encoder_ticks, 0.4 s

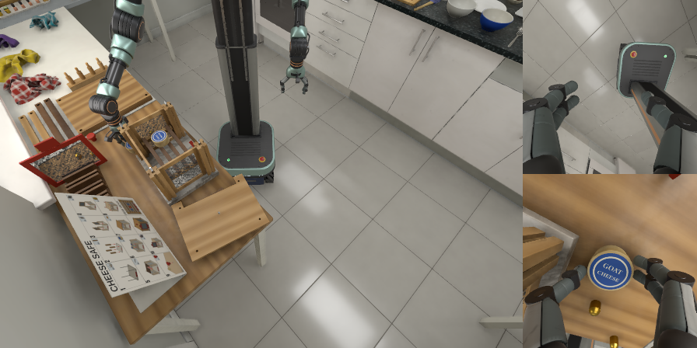R joints 14 24 51 25 -68 94, 441 -458 830, 0 0 -100, -33 -94 0, 66, tips 0 -42 145, 12 41 147, -12 41 146. L joints -48 12 108 9 -59 94, 112 289 830, 0 0 -100, 0 -100 0, 90, tips 0 54 145, 12 -53 147, -12 -53 147. Torso joints 934. Base. Camera 1144 133 1734, -51 -1 -86, 1 100 -2
2208,2321,2630,2334,1270,3113,66,0,-42,145,12,41,147,-12,41,146,1498,2180,3273,2149,1376,3120,90,0,54,145,12,-53,147,-12,-53,147,934,0,0,2048

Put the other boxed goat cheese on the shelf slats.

2211,2319,2623,2333,1275,3111,41,0,-27,144,12,28,146,-12,28,146,1498,2180,3273,2149,1376,3120,90,0,54,146,12,-53,147,-12,-53,147,934,0,0,2048
